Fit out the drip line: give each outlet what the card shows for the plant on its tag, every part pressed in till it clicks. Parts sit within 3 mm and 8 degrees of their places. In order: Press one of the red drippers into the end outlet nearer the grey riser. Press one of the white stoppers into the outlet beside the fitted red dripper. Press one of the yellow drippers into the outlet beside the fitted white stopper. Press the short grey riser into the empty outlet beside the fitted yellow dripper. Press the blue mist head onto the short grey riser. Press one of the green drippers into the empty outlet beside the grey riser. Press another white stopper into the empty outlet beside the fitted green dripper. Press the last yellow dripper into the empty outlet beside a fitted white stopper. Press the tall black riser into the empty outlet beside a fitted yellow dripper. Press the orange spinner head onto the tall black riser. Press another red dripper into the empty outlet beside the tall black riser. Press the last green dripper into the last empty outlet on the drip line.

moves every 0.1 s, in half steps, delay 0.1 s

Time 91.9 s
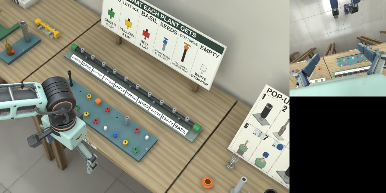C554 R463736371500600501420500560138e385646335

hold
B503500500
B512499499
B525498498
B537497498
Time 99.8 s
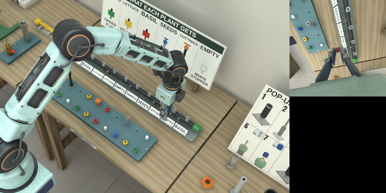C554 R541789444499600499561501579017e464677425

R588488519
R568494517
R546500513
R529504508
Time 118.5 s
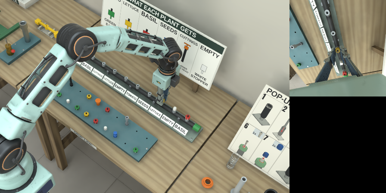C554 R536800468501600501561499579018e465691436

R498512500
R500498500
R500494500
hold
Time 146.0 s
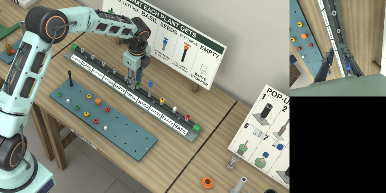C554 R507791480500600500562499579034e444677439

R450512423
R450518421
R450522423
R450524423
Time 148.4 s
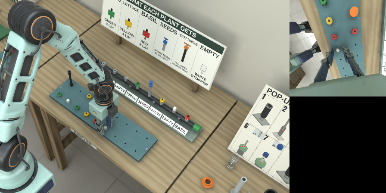C554 R481809439500600500562500579034e440663425

hold
hold
hold
R500500500
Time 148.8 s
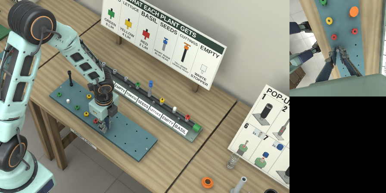C554 R481809439500600500562500579012e440663424

hold
hold
hold
R500486500
R501470504
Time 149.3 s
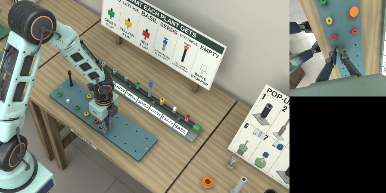C554 R481809439500600500562500579011e440663424

R509458528
R518452554
R524452574
R528456585
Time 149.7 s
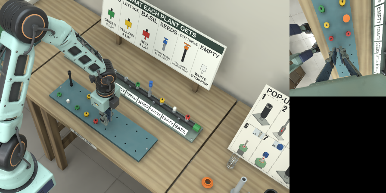C554 R483801445500600500562500579011e435660423

R531462592
R533468594
R531474595
R531478595
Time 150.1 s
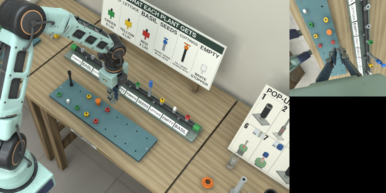C554 R489792465500600499562501579011e433665430

R532482598e510546545
R533488594
R527494583
R522498565
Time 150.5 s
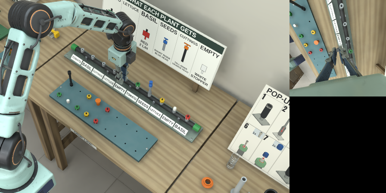C554 R496788485500600499562501579011e436675439

R514502543
R509504526
R506504513
R501506504
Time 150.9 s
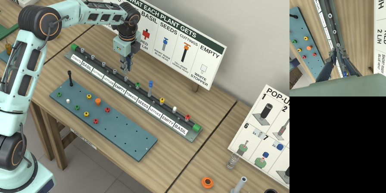C554 R499788496500600500562500579011e439682444

R500506500
hold
R500502500
hold
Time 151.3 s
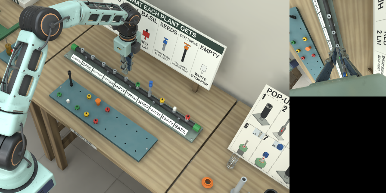C554 R500789497500600500562500579011e439682444

hold
hold
R498518498
R498536498
R498540500
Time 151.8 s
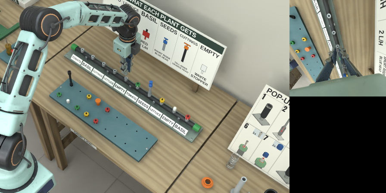C554 R499792496500600500562500579011e439683445

R500534500
R500530500
R498530500
R500530500
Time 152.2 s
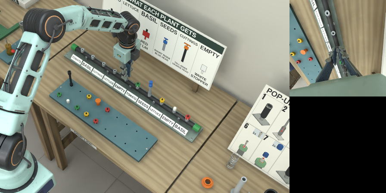C554 R499799496500600500562500579011e441686447

R500534500
R500538500
hold
hold
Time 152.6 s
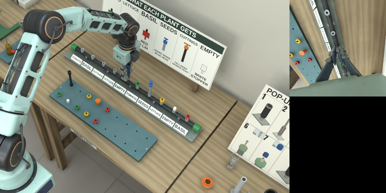C554 R499800496500600501562499579011e441687447

R500516500
R500500500
R500496500
hold
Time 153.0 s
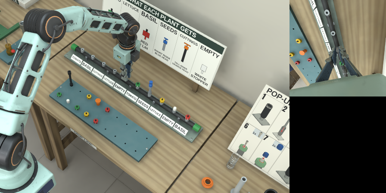C554 R499800496500600500562500579011e441687447

hold
R500494500500500500522
hold
hold
hold
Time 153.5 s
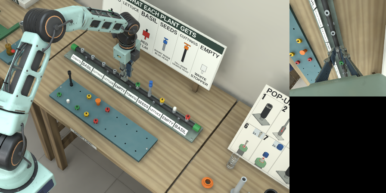C554 R499799496500600500562500579024e441686447

hold
hold
R500492500
R498476500
R481468490
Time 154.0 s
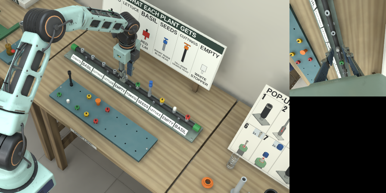C554 R499798496500600500562500579034e441686446

R454472475
R428484462
R409502452
R404518449
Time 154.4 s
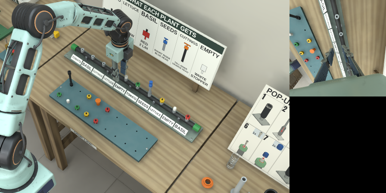C554 R490793492500600501562499579034e434677442

R404526449
R415526453
R430522462
R450518474
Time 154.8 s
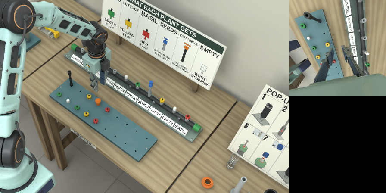C554 R470798481500600501562499579034e423668436

R470512484
R485508491
R493506495
R498506500
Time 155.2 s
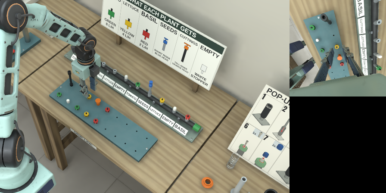C554 R462801477500600500562499579034e420666434

R500506502
hold
R500502500
hold
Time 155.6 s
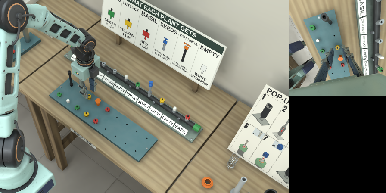C554 R462802477500600500562500579034e420667435

hold
hold
R500518500
R498534498
R498536498
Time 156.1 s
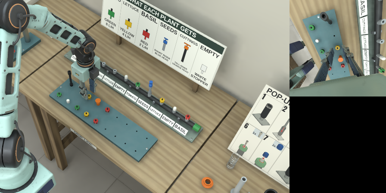C554 R462804476500600500562500579034e421668436

R498524500
R500512500
hold
R500500500
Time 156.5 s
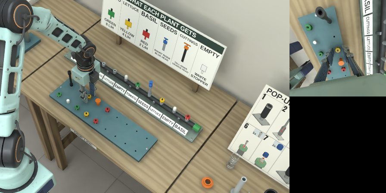C554 R462809476500600500562500579034e422671438

R500500500500500500466
hold
R500500500
hold
hold
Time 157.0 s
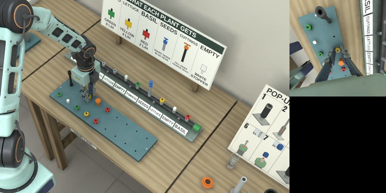C554 R462809476500600500562500579018e422671439

hold
hold
hold
R500486500
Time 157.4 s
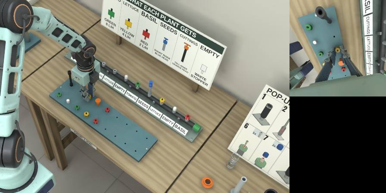C554 R462809476500600500562500579017e422671439

R504470503
R515454517
R528446534
R538446546e499504506
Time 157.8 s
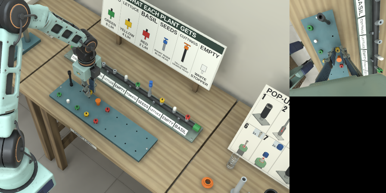C554 R464801479500600500562500579017e421668436

R543454551
R545462553
R549468554
R550474557
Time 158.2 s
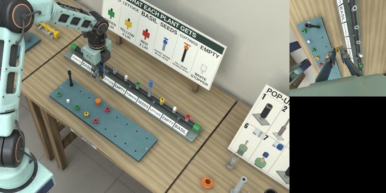C554 R473792490500600500562500579017e423671439

R550480558
R546486556
R540492548
R530500534
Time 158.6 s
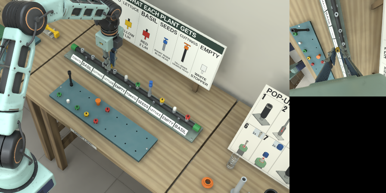C554 R484787502500600499562501579017e429678444

R518504522
R508506512
R504506503
R502506500
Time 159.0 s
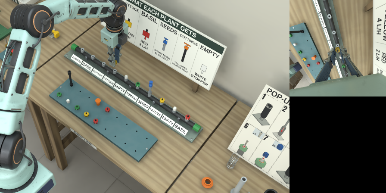C554 R487788506500600500562500579017e433683447

R500504500
hold
hold
hold
R498520498
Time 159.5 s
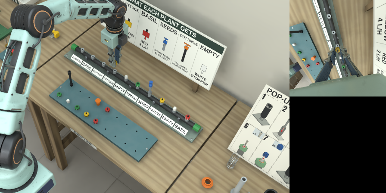C554 R487789506500600500562500579017e433684447

R498538498
R500540500
R500532500
R498530500
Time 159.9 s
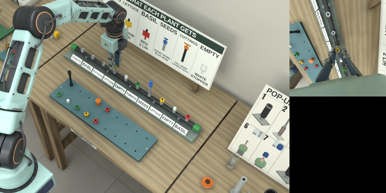C554 R487796506500600500562500579017e433686449

R500530500
R500532500
R500534500
R500538500
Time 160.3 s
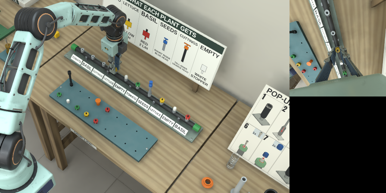C554 R487799506500600501562499579017e434688450

hold
hold
hold
R500512500
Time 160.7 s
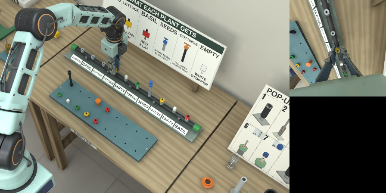C554 R487801506500600501562499579017e434689450

R500498500
R500496500
hold
hold
R500496500500500500517
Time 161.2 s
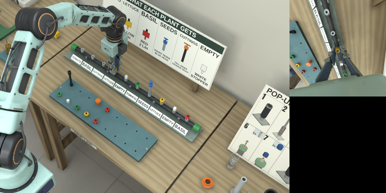C554 R487801506500600500562500579017e434688450

hold
hold
hold
hold
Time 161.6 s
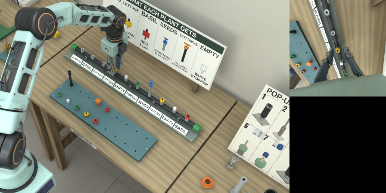C554 R487800506500600500562500579034e434688450

hold
R500490500
R500476500
R488456498
R471440490
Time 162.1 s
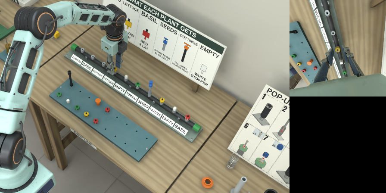C554 R487798506500600500562500579034e434687449

R446438484
R419450476
R404466471
R400476469
